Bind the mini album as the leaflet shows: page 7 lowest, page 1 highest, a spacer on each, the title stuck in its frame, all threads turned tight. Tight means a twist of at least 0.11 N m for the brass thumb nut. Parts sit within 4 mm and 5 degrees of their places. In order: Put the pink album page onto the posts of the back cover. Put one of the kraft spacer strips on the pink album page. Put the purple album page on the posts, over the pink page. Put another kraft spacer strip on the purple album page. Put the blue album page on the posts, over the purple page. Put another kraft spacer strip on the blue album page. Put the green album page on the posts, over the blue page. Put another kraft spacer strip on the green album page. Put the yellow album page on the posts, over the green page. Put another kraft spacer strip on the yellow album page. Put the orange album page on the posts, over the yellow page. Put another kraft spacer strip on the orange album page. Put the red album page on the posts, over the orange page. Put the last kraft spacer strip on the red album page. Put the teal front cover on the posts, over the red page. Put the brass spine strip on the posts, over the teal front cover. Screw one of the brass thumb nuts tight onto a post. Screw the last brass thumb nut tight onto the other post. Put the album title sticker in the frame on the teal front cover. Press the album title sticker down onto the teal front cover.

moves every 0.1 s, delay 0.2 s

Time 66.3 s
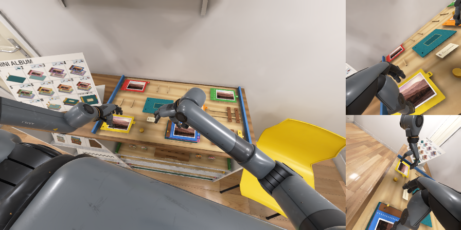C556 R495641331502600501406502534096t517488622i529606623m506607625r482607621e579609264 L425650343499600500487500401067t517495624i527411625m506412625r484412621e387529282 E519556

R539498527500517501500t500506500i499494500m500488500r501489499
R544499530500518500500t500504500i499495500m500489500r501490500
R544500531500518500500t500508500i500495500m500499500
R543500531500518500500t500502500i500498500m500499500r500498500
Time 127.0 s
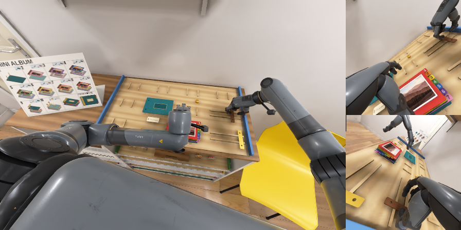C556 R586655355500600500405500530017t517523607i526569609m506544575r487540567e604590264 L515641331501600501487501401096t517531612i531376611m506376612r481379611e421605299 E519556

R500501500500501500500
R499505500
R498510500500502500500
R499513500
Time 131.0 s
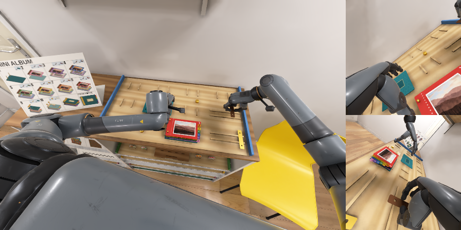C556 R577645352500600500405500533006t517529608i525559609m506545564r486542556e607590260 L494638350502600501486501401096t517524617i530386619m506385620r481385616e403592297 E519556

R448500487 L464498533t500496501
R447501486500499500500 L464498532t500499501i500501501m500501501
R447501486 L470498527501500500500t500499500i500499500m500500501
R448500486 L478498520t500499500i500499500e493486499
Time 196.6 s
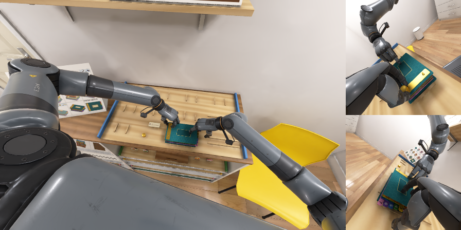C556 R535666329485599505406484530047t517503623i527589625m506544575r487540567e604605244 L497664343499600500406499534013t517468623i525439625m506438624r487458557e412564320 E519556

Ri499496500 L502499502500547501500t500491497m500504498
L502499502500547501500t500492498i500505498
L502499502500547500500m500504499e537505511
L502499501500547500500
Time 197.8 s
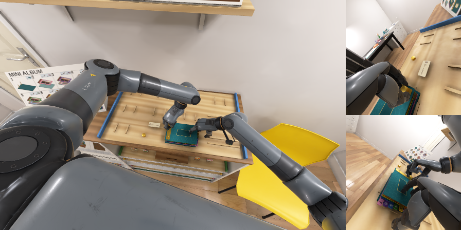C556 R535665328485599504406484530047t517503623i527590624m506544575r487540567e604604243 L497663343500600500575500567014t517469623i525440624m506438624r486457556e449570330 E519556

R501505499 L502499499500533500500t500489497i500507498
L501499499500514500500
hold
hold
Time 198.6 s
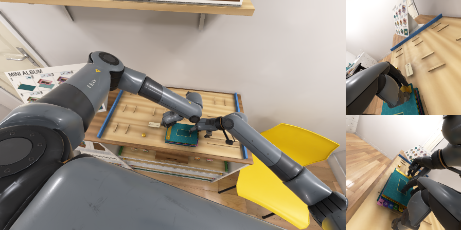C556 R535665328485599504406484530047t517503623i527589624m506544575r487540567e604604243 L498663343500600500599500511014t517469623i525440624m506438624r486457556e451566331 E519556

L500499500500447500500t500502500i500498500m500498500
L500500500499445500500t500502500i500498500m500497500e485506497
L499500500499445500500
L499500501500446500500
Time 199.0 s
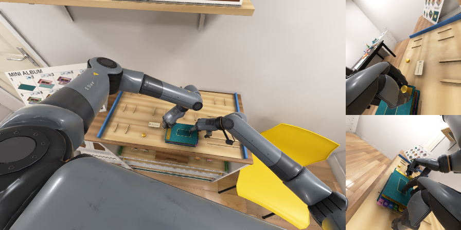C556 R535665328485599505406484530047t517503623i527590625m506544575r487540567e604604244 L498663343499600501577500564018t516471623i525437625m506436624r486457556e449570330 E519556

L499500500500446499500e465499494
L499500500500446499500i500499500r500500501
L499500500500446500500i500498500r500501505e458494489
L499501500500446500500r500503506
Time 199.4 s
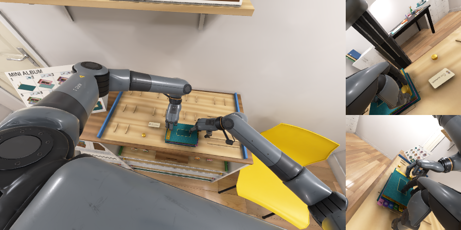C556 R535665328485599505406484530047t517503623i527590625m506544575r487540567e604604244 L498663343499600500505500600021t516473623i525436625m506434625r486457556e438571329 E519556

L500501500501446499500t500501500i500498500r500502507e457489484
R501505499 L499501500501447499500r500501505
L499500500500454499500r500500504e469483486
L500500500501462499500e481481492
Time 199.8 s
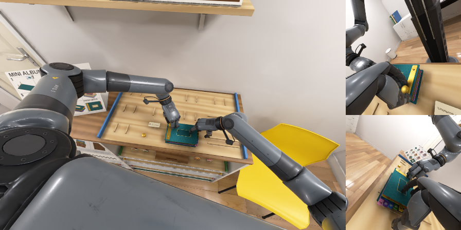C556 R535665328485599505406484530047t517503623i527589625m506544575r487540567e604604244 L498663343498600500430499571023t516473623i525434625m506434625r487460562e420568323 E519556

Ri500496500 L500501500501467500500r500500502
L500501499501471499500
L501500498501475499500
L502500497500477499500e480518481
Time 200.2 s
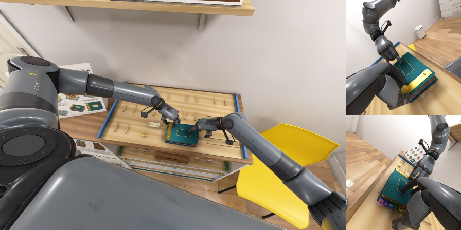C556 R535665328485599505406484530047t517503623i527589625m506544575r487540567e604604244 L497663343498600500402498518024t516473623i525433625m506434625r487460566e411561319 E519556

L501501497500475499500
L500502499501469500500
Ri500496500 L501501499502464500500
L501500500502460500500e490552460
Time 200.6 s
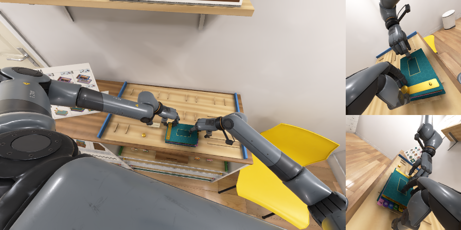C556 R535666328485599505406484530047t517503623i527589625m506544575r487540567e604604244 L497663342499600498402498479024t516473623i525433625m506434625r487460567e404567312 E519556

L501500501502455500500
L501500501502451500500
L502500501502448500500e523550475
L502500501502446501500
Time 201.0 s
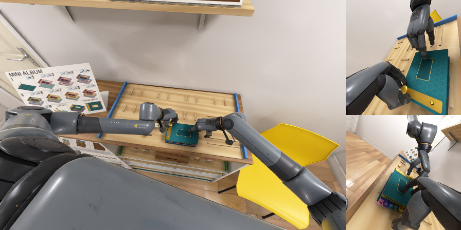C556 R535665328485599505406484530047t517503623i527589624m506544575r487540567e604604244 L498664342499600498431498427024t516473623i525433625m506434625r487460567e400588297 E519556

L501500500502455501500
L501500499501477501500
L501500499
R501504500
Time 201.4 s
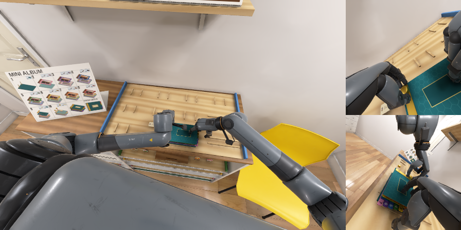C556 R535665328485599505406484530047t517503623i527589624m506544575r487540567e604604244 L498663343501600499499499400024t516473623i525433625m506434625r487460567e412607287 E519556

hold
R501505500 Lt500496500i499506500m500505500
L501500501500503500500
R502505499 L501500501500507500500i499506500m500505500
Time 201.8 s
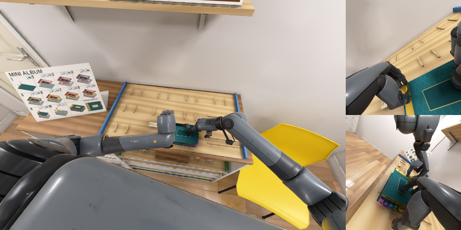C556 R536665328485599504406484530047t517503623i527589624m506544575r487540567e604604244 L498663342500600500504500400024t516473623i525433625m506434625r487460567e414609287 E519556

L500500501500513500500t500501500
L500500501500523500500t501491498i500505498m500504498r500500499e481480509
L500500500500534500500t502480494i499509496m500508496r500500497
L499500500500541500500t503472490i499513495m500511495
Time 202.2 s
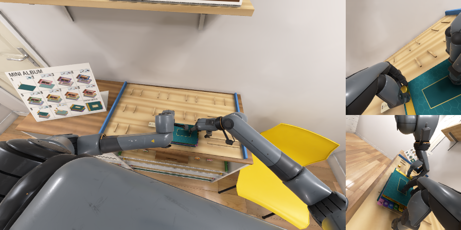C556 R535665328485599505406484530047t517503623i528590624m506544575r487540567e604604244 L498663342500600500493500400017t517471623i525438625m506438625r487460567e411607288 E519556

L499499501500542500500m500511495r500500497
L499499501500540500500t502474490i499514495m500512494r500500497e485459522
L500499502499538500500t502476490r500500497
L500499502499535500500t502477491i499513495r500500497
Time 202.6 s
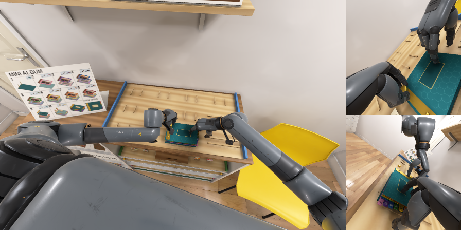C556 R536665329485599505406484530047t517503623i527590624m506544575r487540567e604604244 L498663342499600500441499419012t517468623i525440624m506439624r487460564e401593294 E519556

L499499502500533499500t501478492i499512496m500512495r500500497
Ri499496501 L500499502500531499500i499511496m500511495
L500499502500529500500t501479492r500499497
L500499503499528500500t501480493i499510497m500510496
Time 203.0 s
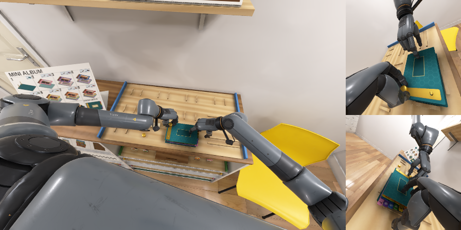C556 R536665328485599505406484530047t517503623i527590624m506544575r487540567e604604244 L498664342499600500408499461012t517468623i525440624m506439624r487460560e400577305 E519556

L499499503499526500500
R501506500 L500499503500525501500t501481494r500499499e518484517
L500499503500528501500t501482494m500510496e511506507
L500499503500536500500r500498499
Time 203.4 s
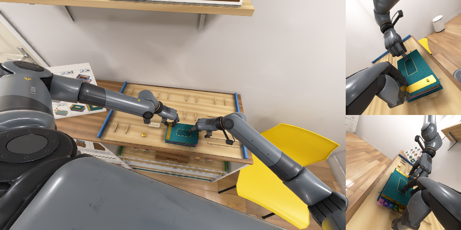C556 R536665329485599505406484530047t517503623i528590625m506544575r487540567e604604244 L497663342500600500400500501013t517468623i525439625m506439624r487459557e408561317 E519556

R501505500i499495500 L501499503499542500500t501483494i499510496m500509496
L501499503499544500500
L501499501499542500500t500484495i499512496e529511513
L500500499499535501500t499483494i499516495m500507497
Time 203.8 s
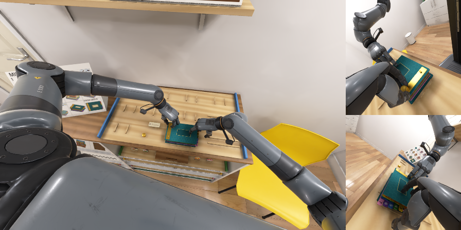C556 R536665329485599505406484530047t517503623i527589625m506544575r487540567e604604244 L497663343499600500413499549013t517468623i525438625m506439625r486457556e415566321 E519556

L500500500500497500500t500483494i499518494m500502499
L498500500t503483494i499516495m500501499
R500504499i499493501 Lt506483495i499514496m500502500
Ri499493501
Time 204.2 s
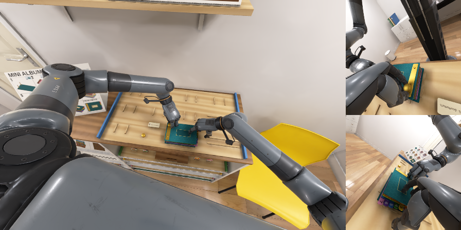C556 R535666328484599504406484529048t517503623i528592624m506544575r487540567e603604243 L497663343500600500435500576007t514466622i525437625m506447621r486457556e420569323 E519556

hold
Lt507487496
Lt506491497i499513496m500498501
Ri499493500 L498500498500509500500t506494498i499511496m500496501
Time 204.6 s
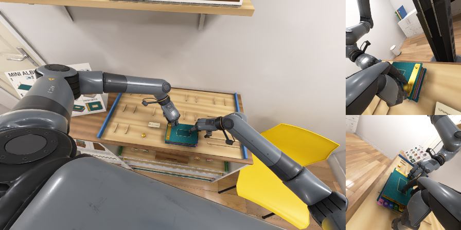C556 R535665328485599504406484530047t517503623i528590625m506544575r487540567e603604243 L498663343501600501431500572005t513464622i525436626m506449621r486457556e420569322 E519556

L498499497500520501500t506495499i499511497m500496502
L498500498499517501500t505495499i499510497m500497501
L497500499499507501500t504493498i499511497
Lt503492498i499510497
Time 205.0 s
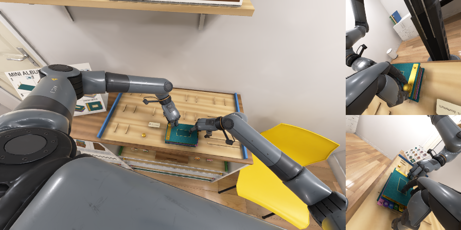C556 R535665328485599504406484530047t517503623i527590625m506544575r487540567e604604243 L498663343501600501442500581009t515466623i525436626m506445622r486457556e423570324 E519556

Lt503491498
Ri499492500 L497500499500501501500i499511497m500501500
L497500498500509501500t504490498
L496500498500519501500e514499506
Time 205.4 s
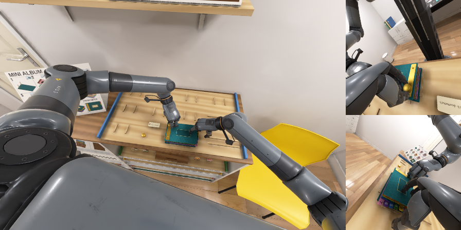C556 R535665328485599504406484530047t517503623i528590624m506544575r487540567e603604244 L498663343501600501447500585010t515467623i525436626m506444623r486457556e424571324 E519556

L496500498500516501500t504492498
L496500498499507501500t504493498i499510497m500499500
L496500499t504494498
Ri499492501 Lt504495498i499509497
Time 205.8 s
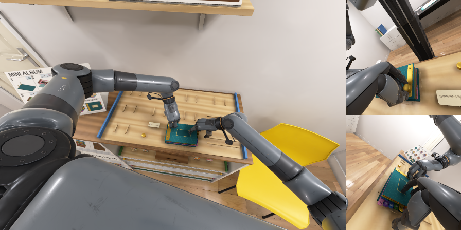C556 R535666328485599504406484530047t517503623i528590624m506544575r487540567e603604243 L498663343501600501464500593009t515466623i525436626m506445623r486457556e428571326 E519556

L499500500500500500500m500499500
hold
Lt504493498i499508498
hold
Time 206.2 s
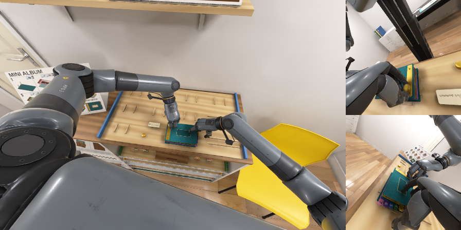C556 R535665328485599505406484530047t517503623i527590624m506544575r487540567e603604244 L498663343502600500465500594011t515467623i525436626m506444623r486457556e429571326 E519556

L500500500500500500500
hold
L499500500
hold
hold
L500500500500500500500
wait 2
Ri499494500
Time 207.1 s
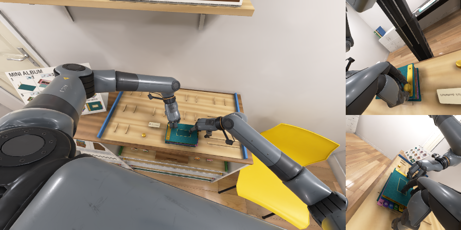C556 R535665328485599505406484530046t517503623i527589625m506544575r487540567e604604244 L499663343502600501466500594011t516467623i525436626m506444623r486457556e429571326 E519556

Lt501496499i500505499
Lt500499500i500501500
Lt500501500i500499500m500499500
Lt500501500i500498500m500498500
Lt501502500i500498500m500497500
Lt501503500i500497500m500497500
Lt501506500i501494499m500493501r500501502
Ri499495500 Li500496499m500492501r500502506
Lt501503500i500498499m500493501r500503506
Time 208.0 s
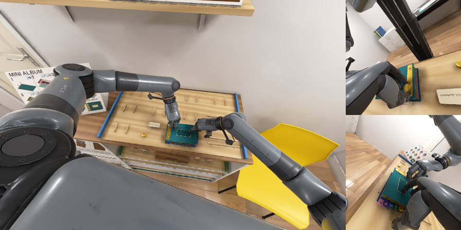C556 R535665328485599505406484530046t517503623i527589624m506544575r487540567e604604244 L499663343502600501465500594017t516471623i525433626m506440623r486457556e429571326 E519556

Li500501500m500496501r500502507
Lr500501505
Lt500500501r500500504
hold
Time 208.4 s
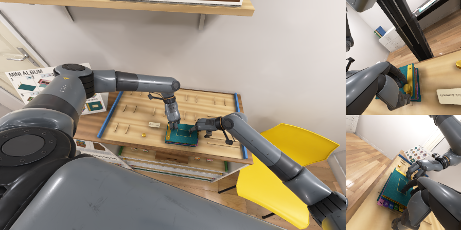C556 R535665328485599505406484530047t517503623i527589624m506544575r487540567e604604244 L499663343502600501465500594027t517475623i526431625m506433624r487460564e429571326 E519556

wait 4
L500500501500500501500
L499500501500500502500
hold
L500501500
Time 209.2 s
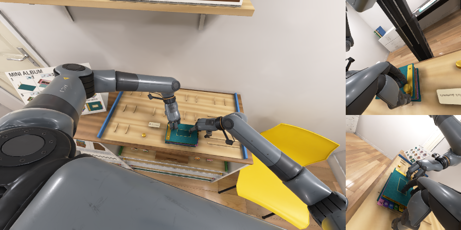C556 R535665328485599505406484530047t517503623i527589624m506544575r487540567e604604244 L499663343502600501465500594026t517475624i525431625m506432624r487460566e429571326 E519556

hold
Ri499495501 Lt500499499i500502499m500501500
L498500500500499500500
L495500499500498500500t500499500
L495500499500498500500
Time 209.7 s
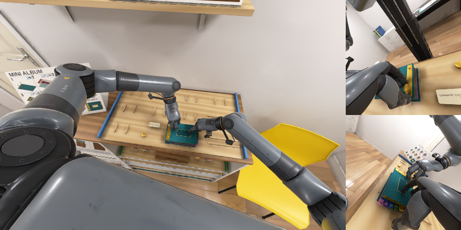C556 R535665328485599505406484530047t517503623i527589624m506544575r487540567e604604244 L499663343501600501465499594026t517474624i525432625m506432624r487460566e429571326 E519556

L497500499499498500500
L499500500499497500500
L500500500500496500500
L500500500500494500500
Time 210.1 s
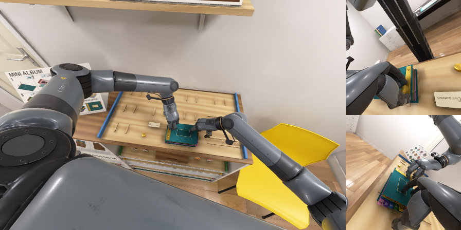C556 R536665329485599505406484530047t517503623i527589625m506544575r487540567e604604244 L497663342501600500463500593024t517474624i525433624m506433624r487460566e427571326 E519556

L499500500500492500500
L500500499500483500500
L500500499500473500500
L500500500500467499500e477491491
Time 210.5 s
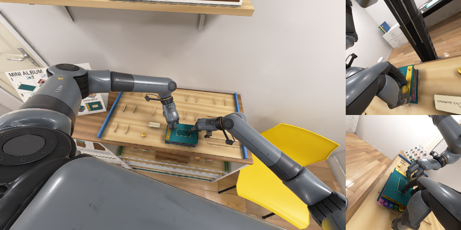C556 R535665328485599505406484530047t517503623i527589625m506544575r487540567e604604244 L497663342500600500455500589024t517474624i525433624m506433624r487460566e425570325 E519556

L499501500500466499500
L500500500499476499500
Ri499495500 L500500500499490499500
hold
